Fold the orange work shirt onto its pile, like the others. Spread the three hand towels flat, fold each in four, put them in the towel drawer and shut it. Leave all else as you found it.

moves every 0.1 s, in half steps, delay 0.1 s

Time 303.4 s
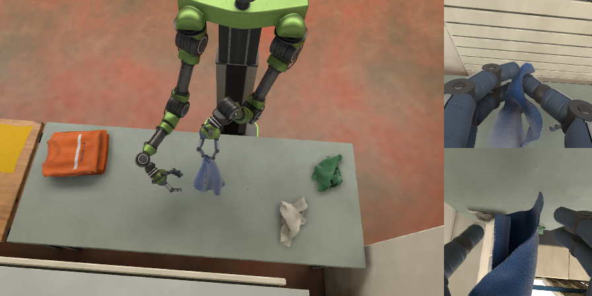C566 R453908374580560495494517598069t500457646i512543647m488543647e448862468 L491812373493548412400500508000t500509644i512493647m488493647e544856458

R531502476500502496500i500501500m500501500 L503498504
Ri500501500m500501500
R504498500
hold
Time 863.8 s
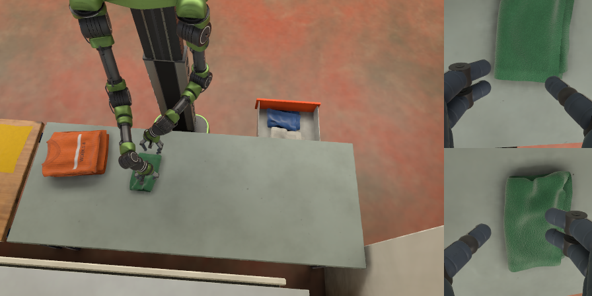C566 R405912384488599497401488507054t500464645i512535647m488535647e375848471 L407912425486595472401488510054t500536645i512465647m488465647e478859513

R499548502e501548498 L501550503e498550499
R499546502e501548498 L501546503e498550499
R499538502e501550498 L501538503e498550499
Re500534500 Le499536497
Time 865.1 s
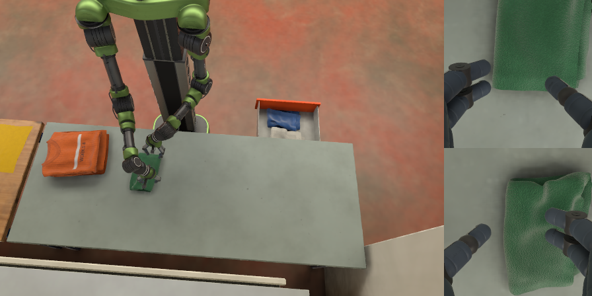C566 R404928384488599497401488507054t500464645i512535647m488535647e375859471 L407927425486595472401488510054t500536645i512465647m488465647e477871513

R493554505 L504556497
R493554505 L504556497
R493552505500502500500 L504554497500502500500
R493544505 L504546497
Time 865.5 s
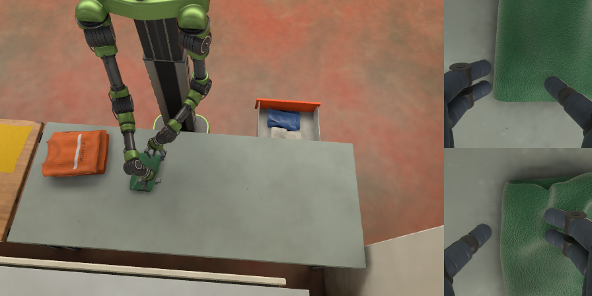C566 R403938385488599497401488507053t500464645i512534647m488534647e374858469 L408938424486595472401488510053t500536645i512466647m488466647e476871511

R494534503 L501534498
R496518503 L500520500
hold
R501500503
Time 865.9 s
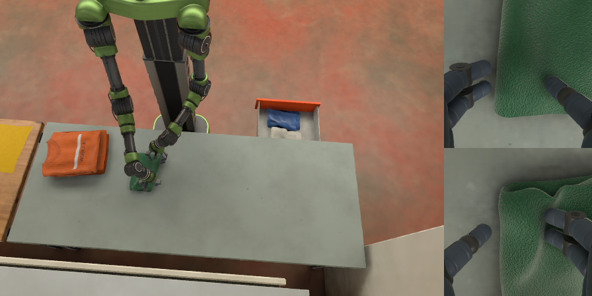C566 R402943385488599498401488508053t500464645i512534647m488534647e374857468 L408943424485595472401488511053t500536645i512466647m488466647e476871510

hold
hold
R496500503
R492502502 L500502500
R492504502 L500504500
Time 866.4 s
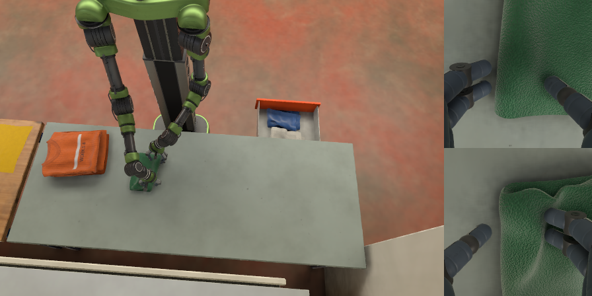C566 R402943385488599498401488508053t500464645i512534647m488534647e374857468 L408944424485595472401488511053t500536645i512466647m488466647e475871510

R495506502 L500504500
R496506503 L500504500
R499506502 L498504499
R496506503t500502500i500498500m500498500 L497506501t500498500i500502500m500502500
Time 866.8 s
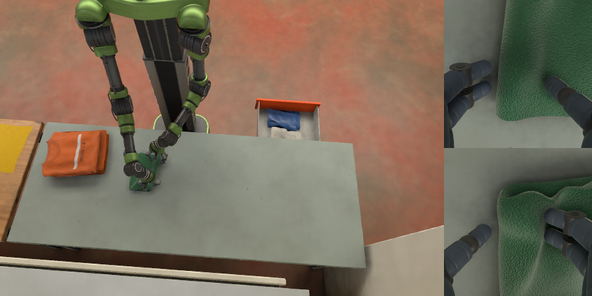C566 R401945385487599498401488508052t500464645i512534646m488534646e374857468 L408944423485595472401488511053t500536645i512466647m488466647e475871509

R495506502t500510498i500493499m500493499 L496506500t500490498i500508498m500508498
R494506503t500505500i500495500m500495500 L493504501t500495500i500505500m500505500
R494504503t500503500i500497500m500497500 L493502501t500499500i500501500m500501500
R494502503t500509498i500491499m500491499 L493500501t500490498i500508499m500508499
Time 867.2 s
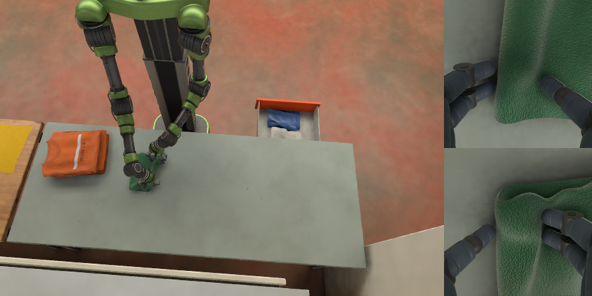C566 R400945385487599498401487508042t500471645i512530646m488530646e374857467 L407945423485595472401488511042t500530645i512471646m488471646e475871509

R494502503t500520493i500484496m500483496 L495500502t500480494i500517496m500516496
R492502502t500526490i500479494m500479494 L493502501t500474491i500521494m500521494
R492502502t500521492i500481495m500481495 L492502502t500478492i500519495m500519495
R492502502t500515495i500485496m500485496 L492502502t500485495i500514496m500515496
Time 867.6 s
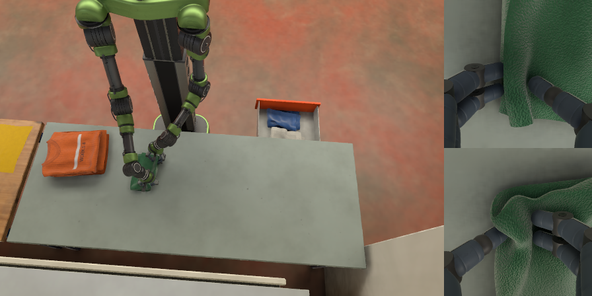C566 R399946385487599498401487508012t500487639i512516643m488517643e373857468 L406945423485595472401488511009t500511639i512486643m488484643e474871508

R494502503t500511497i500488497 L494502503t500492498i500509498m500510498
R494502503t500513496i500487497m500487497 L494504503i500509498m500510498
R492504502i500487496m500487496 L493504501t500493499i500507499m500508498
Rt500515494i500486495m500486496 L493504501t500488496i500512497m500512496
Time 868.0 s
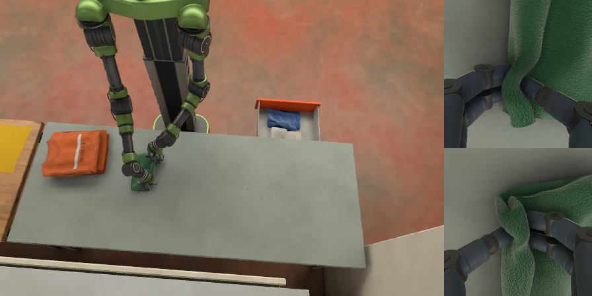C566 R398945386487599498401488508008t500489641i512513644m488514644e373857468 L405946423485595472401488511003t500509640i512489643m488488644e474871507

R495504502t500516493i500486494m500486495 Li500512496m500512495
Rm500486495 Lt500489496i500511496m500512496
R496504503i500485495m500485495 L499504502t500492498i500509497m500510497
Lt500495499i500507498m500507498
Lt500498500i500505499m500505499
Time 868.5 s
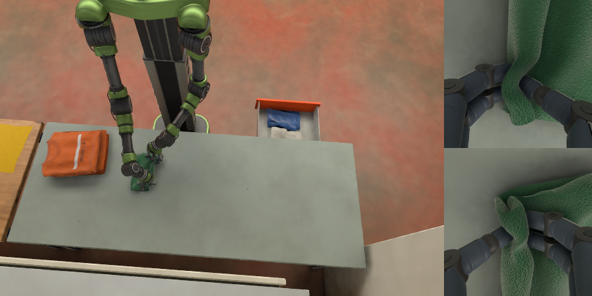C566 R397945385487599497401488508007t500488642i512512645m488512644e373857468 L404946423485595472401488511003t500509642i512488645m488488645e474871507

Ri500486494m500486495 Lt500500501i500503499m500504499
Rt500515494i500487495m500487495 Lt500502502i500502500m500502500
Rt500517492i500486494m500485494 L499506502t500495499i500507498m500507498
Rt500518492i500485494 Lt500487494i500514495m500514495
L499504502t500482490i500518492m500518492
Lt500482490
Lt500482490
